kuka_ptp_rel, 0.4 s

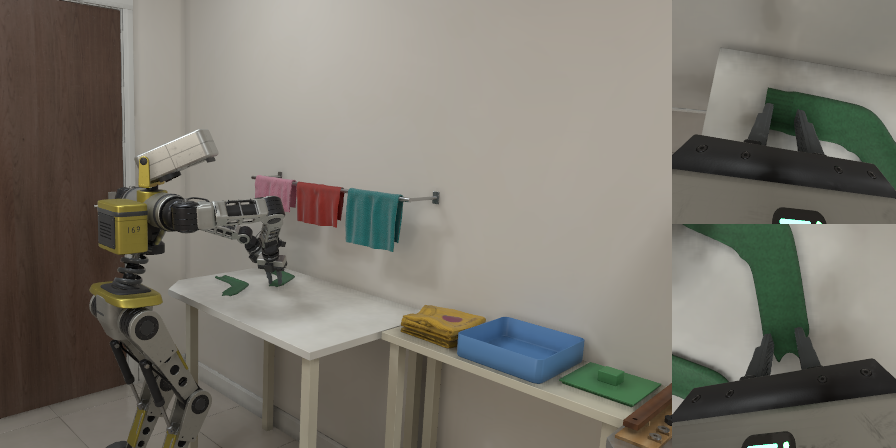R joints 94 15 -125 79 83 -37 41, 558 -36 19, 36 22 -91, 52 -85 0, 31. L joints 72 24 -92 59 51 -42 48, 682 160 19, 64 -6 -77, -10 -100 0, 31. Torso joints 395. Base. Camera -915 -1939 649, 68 72 -16, 73 -68 4

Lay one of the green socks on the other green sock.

R: PTP_REL {A1 -0.90, A2 -0.20, A3 -0.11, A4 -0.79, A5 -0.30, A6 0.43, A7 -0.19}
L: PTP_REL {A1 -0.71, A2 -0.76, A3 0.05, A4 -1.64, A5 0.07, A6 0.89, A7 -0.56}
